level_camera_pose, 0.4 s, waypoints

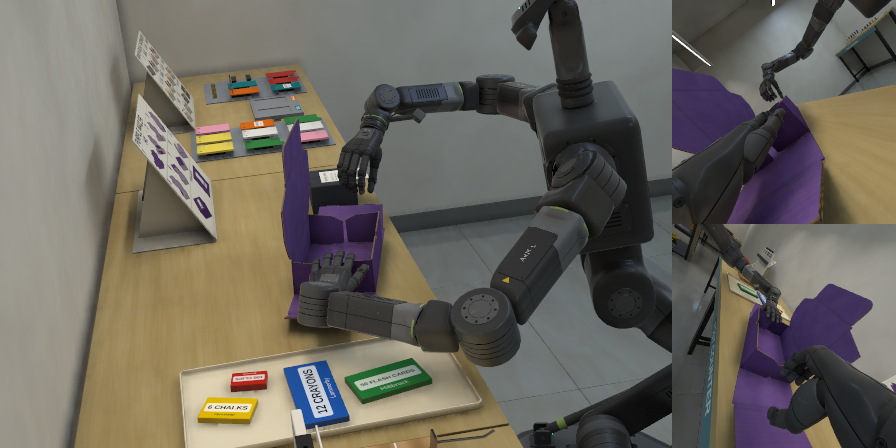R 5 746 1995, -13 95 -29, -40 -32 -86, 47, tips 15 16 124, 21 78 125, 4 78 125, -13 79 122, -28 81 109. L -55 845 1623, 4 83 56, -13 56 -82, 30, tips 56 -104 74, 27 -144 96, 4 -153 102, -18 -145 97, -39 -124 84. Base. Camera 1643, -3 38 92, 100 8 0
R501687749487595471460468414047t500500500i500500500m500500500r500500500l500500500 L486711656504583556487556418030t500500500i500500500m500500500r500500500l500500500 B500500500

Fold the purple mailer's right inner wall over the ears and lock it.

R511687752473591470438459433047 L487715655504585552488552415014i499513511l501504504
